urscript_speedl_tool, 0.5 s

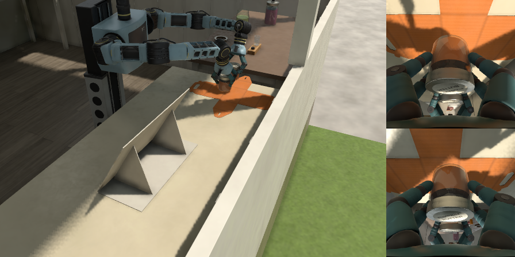R 163 786 1513, 16 91 38, -91 -1 41, 51, tips 19 -33 131, 19 34 131, -19 34 131, -19 -35 131. L 217 787 1633, -19 90 -39, 91 1 -42, 52, tips 19 34 130, 19 -35 131, -19 -35 131, -19 33 131. Base. Camera 905, 0 58 81, 100 -1 0

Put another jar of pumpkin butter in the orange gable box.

speedl(in_tool([-0.004, -0.030, 0.124, 0.00, 0.00, 0.00]), a=5) # right
rq_move(173) # right
set_thumb([0.000, 0.000, 0.000]) # right
set_index([0.000, 0.000, 0.000]) # right
set_middle([0.000, 0.000, 0.000]) # right
set_ring([0.000, 0.000, 0.000]) # right
speedl(in_tool([0.034, 0.032, 0.105, 0.00, 0.00, 0.00]), a=5) # left
rq_move(169) # left
set_thumb([0.000, 0.000, 0.000]) # left
set_index([0.000, 0.000, 0.000]) # left
set_middle([0.002, 0.000, 0.000]) # left
set_ring([0.000, 0.000, 0.000]) # left
set_base([0.000, 0.000, 0.000])
